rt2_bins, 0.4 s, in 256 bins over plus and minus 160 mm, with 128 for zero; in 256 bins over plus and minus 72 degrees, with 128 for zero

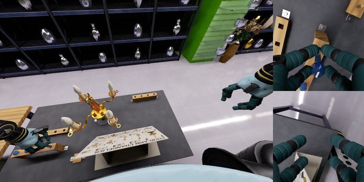R 275 -469 400, 0 0 -100, -96 -27 0, 33, tips 18 -25 131, 19 24 131, -19 24 131, -19 -24 131. L 320 464 174, 0 0 -100, -94 -35 0, 1, tips 18 11 129, 19 -7 128, -19 -17 131, -19 15 131. Base. Head -10 50. Camera 127 -13 740, 63 -11 -77, -17 -98 0

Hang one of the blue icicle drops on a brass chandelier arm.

0 128 128 128 128 128 128 179 128 128 128 128 128 128 128 128 128 128 128 128 131 103 191 128 127 126 253 128 128 128 128 128 128 128 128 128 128 128 128 128 128 128 128 128
